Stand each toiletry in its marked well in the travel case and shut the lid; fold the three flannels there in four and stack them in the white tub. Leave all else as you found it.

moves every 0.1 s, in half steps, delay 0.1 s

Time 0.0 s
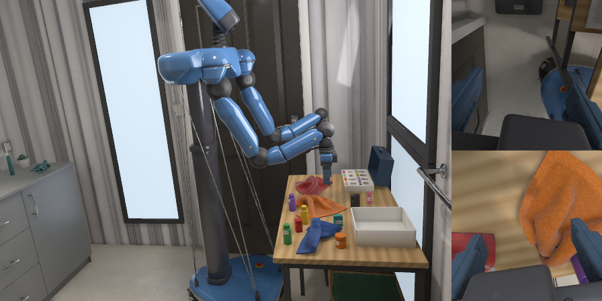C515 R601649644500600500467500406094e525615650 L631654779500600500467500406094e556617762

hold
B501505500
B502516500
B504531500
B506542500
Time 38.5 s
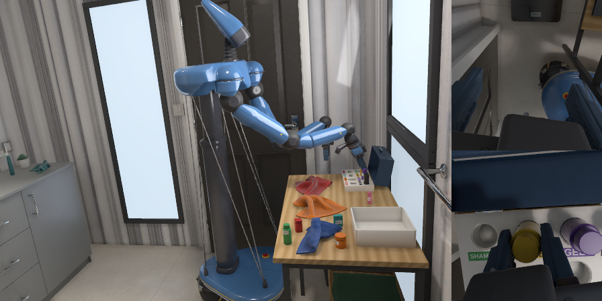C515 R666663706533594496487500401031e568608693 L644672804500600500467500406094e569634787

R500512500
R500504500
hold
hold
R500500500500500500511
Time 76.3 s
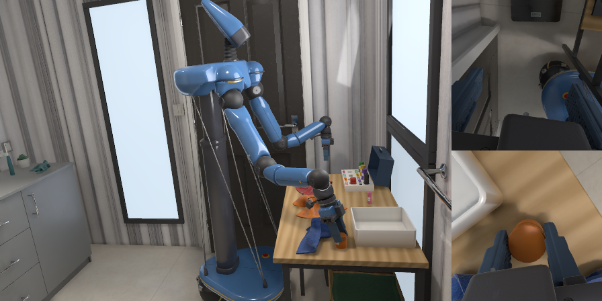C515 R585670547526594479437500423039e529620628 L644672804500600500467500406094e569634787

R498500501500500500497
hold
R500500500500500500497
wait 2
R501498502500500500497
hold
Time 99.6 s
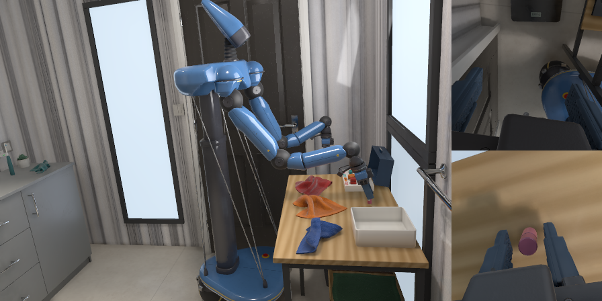C515 R646669633532594489466500406037e551623663 L644672804500600500467500406094e569634787

R500500500500500500497
hold
R500500500500500500497
hold
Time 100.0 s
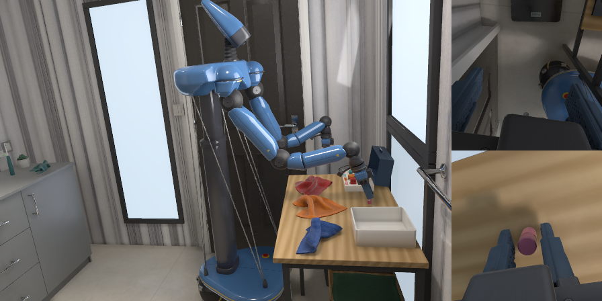C515 R646669632532594489466500406031e551623663 L644672804500600500467500406094e569634787

R498498501500500500497
hold
R500500500500500500497
hold
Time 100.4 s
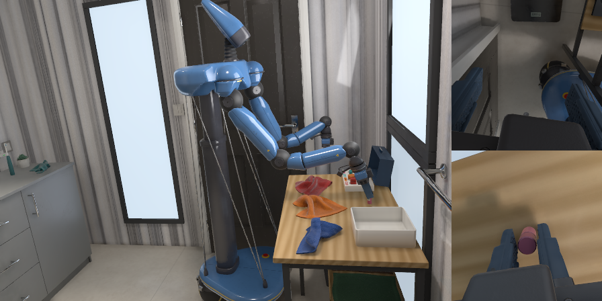C515 R645669633532594489466500406025e551623663 L644672804500600500467500406094e569634787

R500498500500500500497
hold
R500500500500500500497
hold
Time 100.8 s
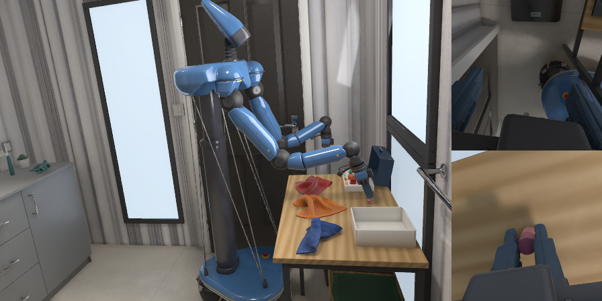C515 R645669633532594489466500406018e551623663 L644672804500600500467500406094e569634787

R500500500500500500497
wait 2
R498488501
R498476505
R496462517
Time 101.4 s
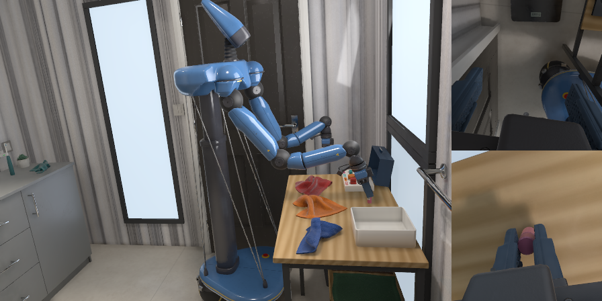C515 R645668633532594489466500406018e551623663 L644672804500600500467500406094e569634787

R490450531
R487448552500500500497
R483450570
R484458578
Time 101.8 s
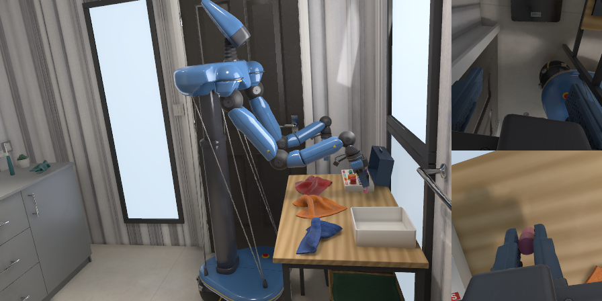C515 R643657642532594489467500406018e550624665 L644672804500600500467500406094e569634787

R486470582
R492480586
R495488589
R497492591
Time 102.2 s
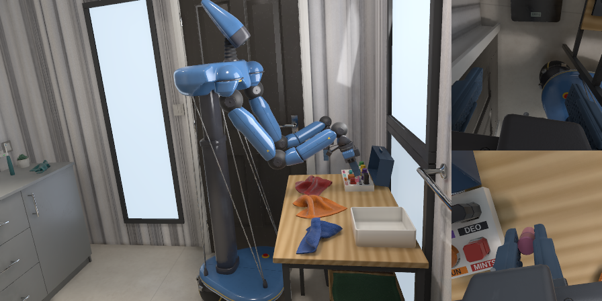C515 R641651661532594489467500406018e549626673 L644672804500600500467500406094e569634787

R500494592500498500500
R508496591500496500500
R516498590500492500500
R523500590500492500500
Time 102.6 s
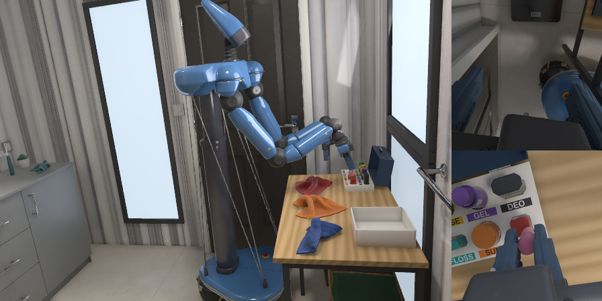C515 R642650681532594489469500405018e549626681 L644672804500600500467500406094e569634787

R525498589502492499500
R525498589502490499500
R525498589500490500500
R524502587500492500500
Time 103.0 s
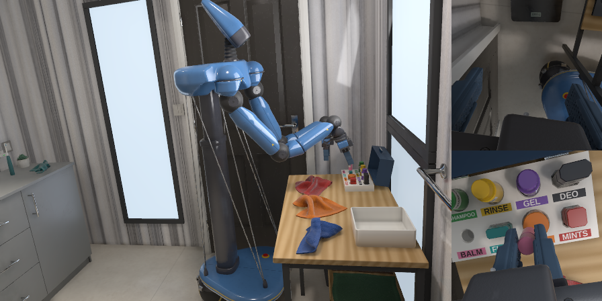C515 R648650701533594491475500403018e554622689 L644672804500600500467500406094e569634787

R523506583502492499500
R521514573
R521522563
R517528545500498500500
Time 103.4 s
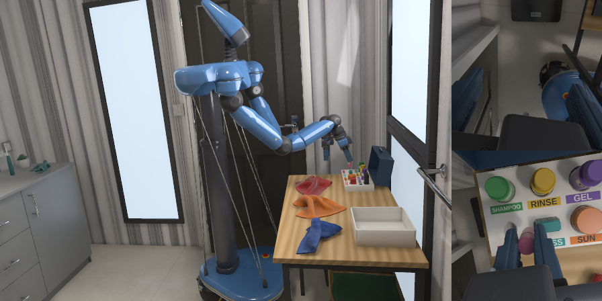C515 R653652719533594493479500402018e559616697 L644672804500600500467500406094e569634787

R509530531
R504526516
R500518506
R500508500
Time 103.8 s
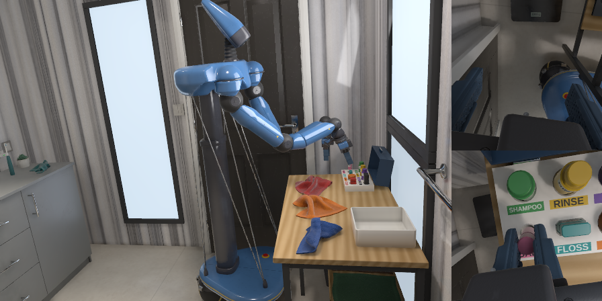C515 R655659725533594493480500402018e561613701 L644672804500600500467500406094e569634787

R500502500
hold
hold
R500502500
R500506500
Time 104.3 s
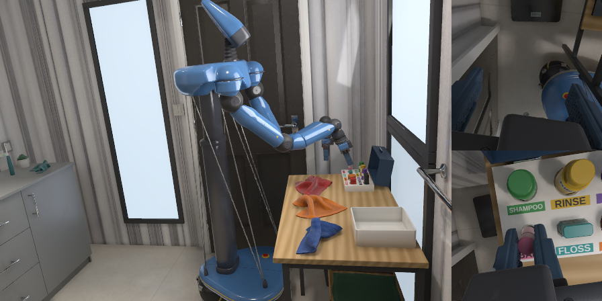C515 R655659725533594493480500402018e561613701 L644672804500600500467500406094e569634787

R497512499
R497520499
R498526501
R500528500
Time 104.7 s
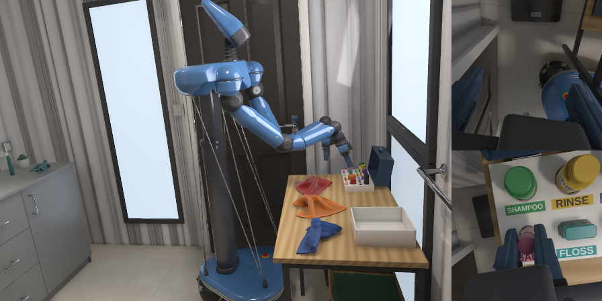C515 R655663725533594493480500402018e561614701 L644672804500600500467500406094e569634787

R500524500
R500518500
hold
R498502501
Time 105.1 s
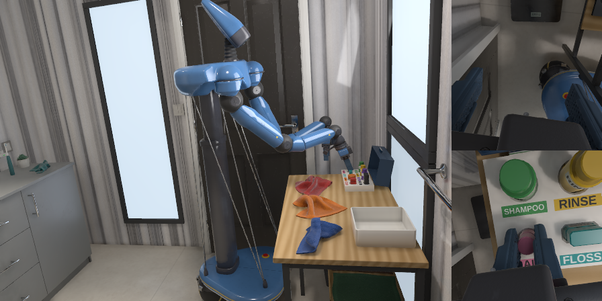C515 R655668725533594493480500402018e561614701 L644672804500600500467500406094e569634787

hold
hold
R500500500500500500514
hold
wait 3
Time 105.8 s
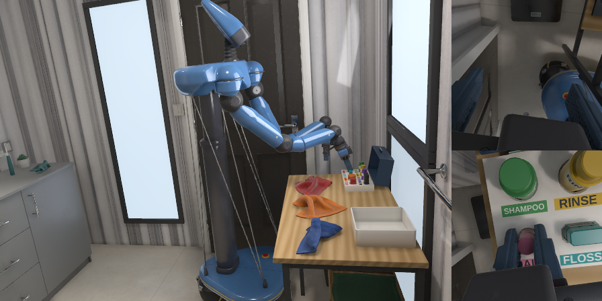C515 R655668725533594493480500402018e560614701 L644672804500600500467500406094e569634787

hold
hold
hold
R500486500
R499470498500500500508
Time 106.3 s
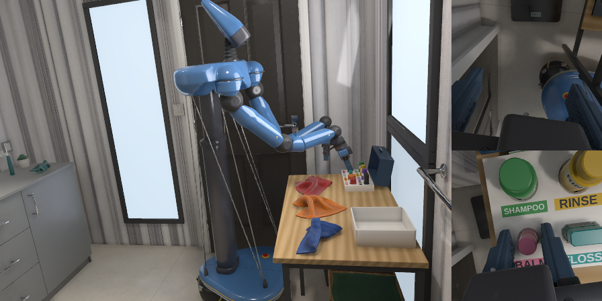C515 R655668725533594493480500402032e560614701 L644672804500600500467500406094e569634787

R500452496
R503440490499502498523
R511432477499502496500
R518432463499502496516
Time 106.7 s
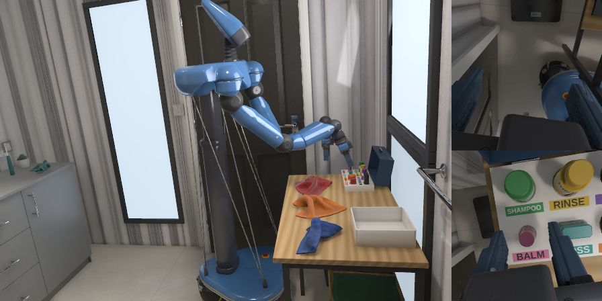C515 R655658724534594493480500402054e561614701 L644672804500600500467500406094e569634787

R523432453500504494500
R525432448500504494511
R527432447498504494500
R530436448498504494500
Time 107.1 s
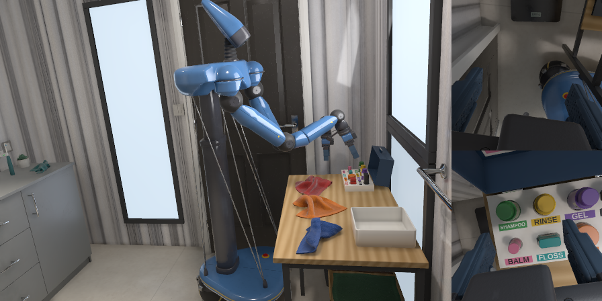C515 R660643714538592492477500403080e564611697 L644672804500600500467500406094e569634787

R543450450498502494500
R555466454
R566478454
R569488457
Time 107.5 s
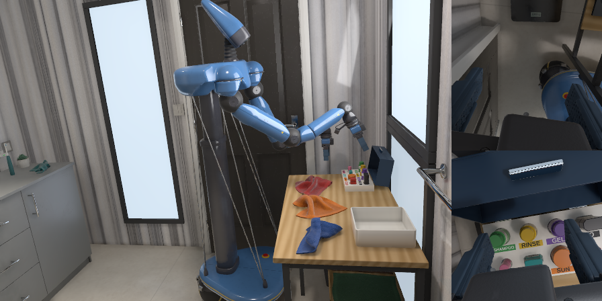C515 R669632703540591490476500403080e571604693 L644672804500600500467500406094e569634787

R556492468
R537494480
R518496491
hold
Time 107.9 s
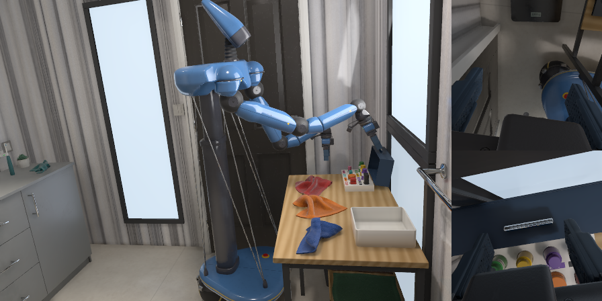C515 R682630695540591490476500403080e580591690 L644672804500600500467500406094e569634787

hold
hold
R502506499500502500496
R504512499
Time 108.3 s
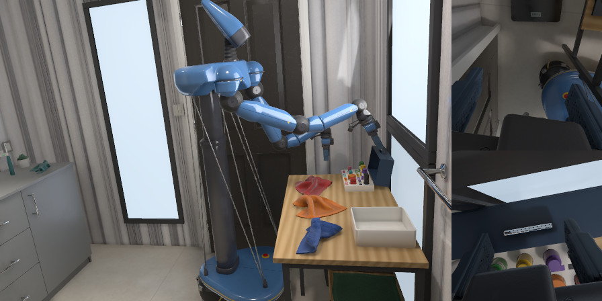C515 R682630695540591490476500403080e581590690 L644672804500600500467500406094e569634787

R506516498
R506520498499498498496
R506518498
R504512499500500500500
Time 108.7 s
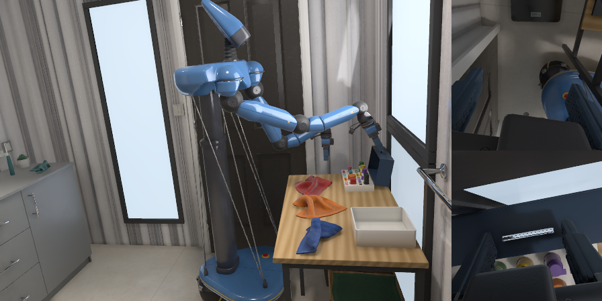C515 R684633695541591489476500403074e581590690 L644672804500600500467500406094e569634787

R502504499
hold
R500500500
hold
R500500500500500500497
hold
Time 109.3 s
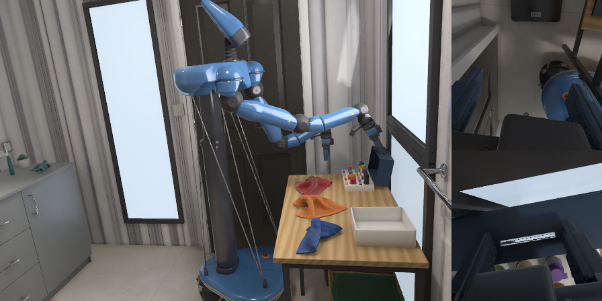C515 R684635694541591489476500403074e581589690 L644672804500600500467500406094e569634787

hold
hold
R498498501500500500497
hold
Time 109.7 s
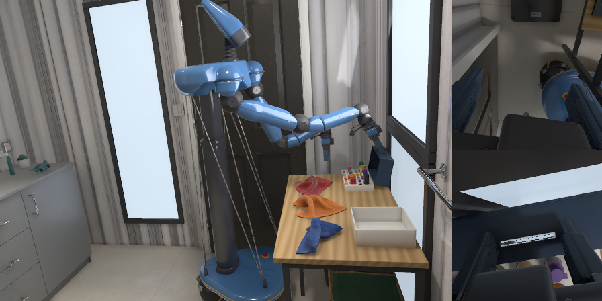C515 R684635694541591489476500403068e581589690 L644672804500600500467500406094e569634787

R500500500500500500497
hold
R500498500500500500497
hold
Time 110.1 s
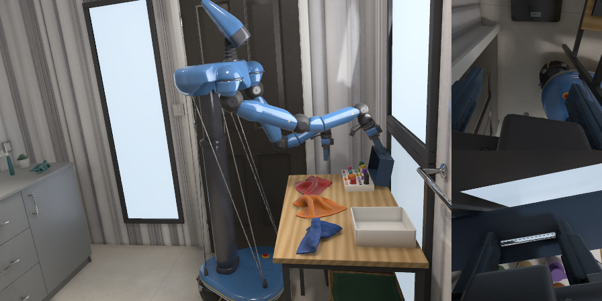C515 R684635694541591489475500403062e581589690 L644672804500600500467500406094e569634787

R498498501500500500497
hold
R500500500500500500497
hold
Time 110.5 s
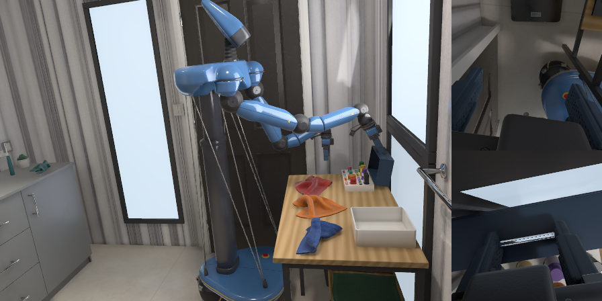C515 R684635694541591489475500403060e581589690 L644672804500600500467500406094e569634787

hold
hold
R493498503
R486496503500500496500
R479494506500500494500
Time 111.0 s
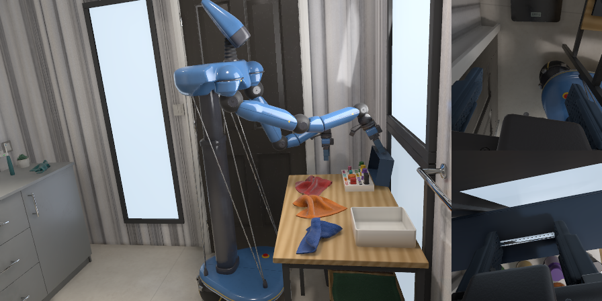C515 R684635694541591489475500403060e581589690 L644672804500600500467500406094e569634787

R470492507498500494500
R469494507498500494500
R470496507499500496500
R470496507499500496500
